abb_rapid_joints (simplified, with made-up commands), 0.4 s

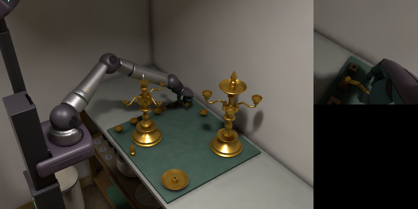R joints -27 74 -45 61 85 33 -38, 772 116 57, 0 17 -98, 100 0 0, 11, tips 15 28 125, 15 65 125, 7 43 74, -10 40 66, -22 39 60. Torso joints 773. Base. Camera -218 -1239 1258, 42 69 -59, 85 -53 -3
MoveAbsJ [-27.1,74.3,-44.8,60.9,84.6,32.9,-37.9], v10, fine, tool0;
g_MoveTo 10.6;
Set_thumb [15.1,28.4,124.9];
Set_index [15.5,64.8,125.5];
Set_middle [6.6,43.3,73.9];
Set_ring [-9.9,39.9,65.9];
Set_little [-21.7,38.9,59.5];
Set_torso [772.7];
Set_base [0.0,0.0,0.0];

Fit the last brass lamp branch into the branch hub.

MoveAbsJ [-27.2,74.5,-44.7,60.8,84.6,32.7,-38.0], v10, fine, tool0;
g_MoveTo 4.4;
Set_thumb [15.1,35.4,124.9];
Set_index [15.4,59.7,125.5];
Set_middle [6.6,42.7,73.4];
Set_ring [-10.0,39.9,65.8];
Set_little [-21.2,39.3,59.1];
Set_base [0.0,0.2,0.0];
